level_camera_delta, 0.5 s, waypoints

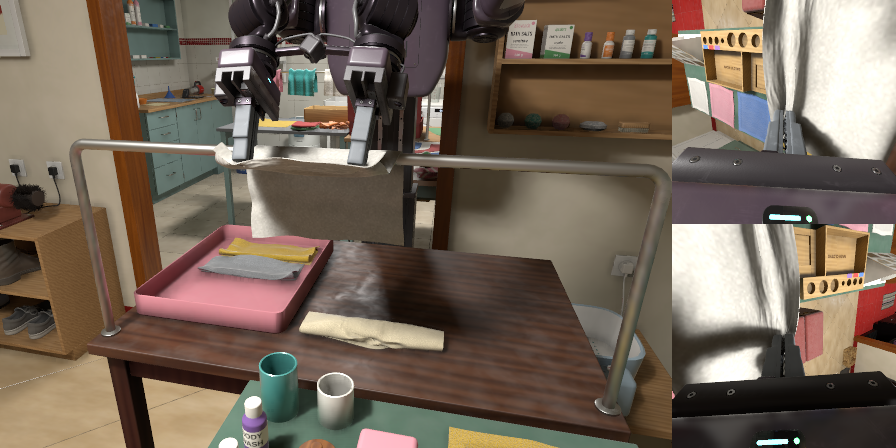R -121 123 588, -6 83 -56, -20 -56 -81, 2. L 27 123 561, -20 83 -52, 20 56 81, 2. Base. Camera 510, 0 35 94, 100 0 0

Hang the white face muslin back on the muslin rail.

R500515501503500499514 L501515501504500499514 B500500500
